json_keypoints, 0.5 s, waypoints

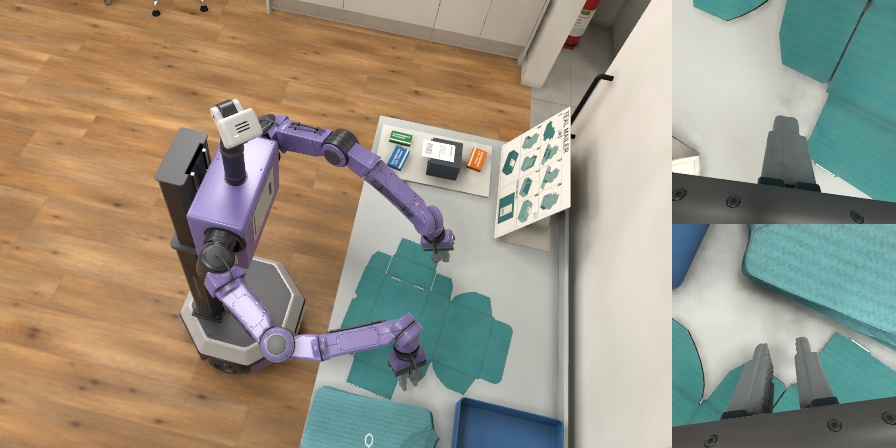R 674 -380 45, 26 -35 -90, -80 -60 0, 24. L 720 55 43, 47 2 -88, -88 -2 -47, 0. Base. Camera 480 -900 1630, -7 52 -85, 97 24 7
{"right": {"points": [642.3, -338.2, 152.7, 691.6, -366.5, 44.8, 656.5, -393.1, 44.7]}, "left": {"points": [664.2, 53.6, 148.7, 711.6, 55.3, 38.0, 729.3, 55.7, 47.4]}, "base": [0.0, 0.0, 0.000]}

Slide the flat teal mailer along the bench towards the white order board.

{"right": {"points": [644.6, -341.6, 115.6, 694.2, -370.1, 7.8, 658.9, -396.6, 7.6]}, "left": {"points": [666.7, 52.4, 111.5, 714.3, 54.0, 0.9, 731.9, 54.5, 10.3]}}
